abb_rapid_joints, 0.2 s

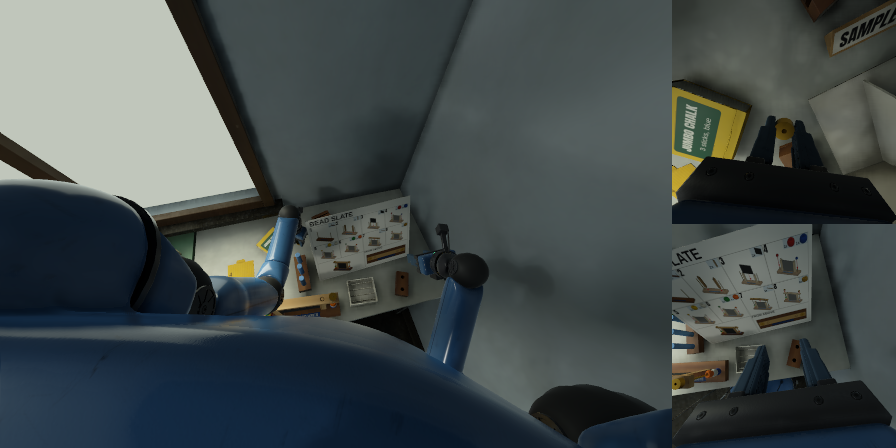R joints -2 -12 135 13 -96 156, 422 -154 305, 43 24 -87, 50 -87 1, 44. L joints 13 8 72 0 -80 161, 465 305 52, 0 -1 -100, -10 -100 1, 25. Torso joints 837. Base. Camera 95 19 966, 48 14 -87, 29 -96 0
T_ROB_R: MoveAbsJ [-1.7,-12.5,135.2,13.5,-95.5,156.2], vmax, fine, tool0;
T_ROB_R: g_MoveTo 43.9;
T_ROB_L: MoveAbsJ [13.3,8.4,71.6,0.3,-80.1,161.2], vmax, fine, tool0;
T_ROB_L: g_MoveTo 25.0;
Set_torso [836.7];
Set_base [0.0,0.0,0.0];

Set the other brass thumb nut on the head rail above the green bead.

T_ROB_L: MoveAbsJ [13.8,7.0,75.7,0.3,-82.9,160.6], vmax, fine, tool0;
T_ROB_L: g_MoveTo 16.8;
Set_base [0.0,-0.1,0.0];
